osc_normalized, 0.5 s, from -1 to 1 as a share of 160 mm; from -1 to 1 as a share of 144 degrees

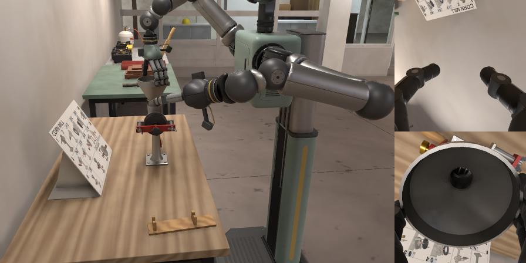R 489 -112 381, -2 -2 -100, -51 86 0, 124, tips 0 -71 146, 23 66 147, 0 71 147, -23 67 147. L 451 421 440, 72 -63 -29, 68 72 12, 46, tips 0 32 145, 23 -103 129, 0 -31 146, -23 -103 129. Base. Camera 485 1337 696, -12 -93 -36, -99 13 1

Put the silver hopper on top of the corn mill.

[0.000, 0.000, -0.124, 0.003, -0.003, 0.000, -0.73, 0.000, -0.007, -0.001, 0.000, 0.000, 0.000, 0.000, -0.007, 0.000, 0.000, 0.000, 0.000, 0.000, 0.000, 0.000, 0.000, 0.000, 0.000, 0.27, 0.000, 0.000, 0.000, 0.000, 0.000, 0.000, 0.000, 0.000, 0.000, 0.000, 0.000, 0.000, 0.000, 0.000, 0.000]
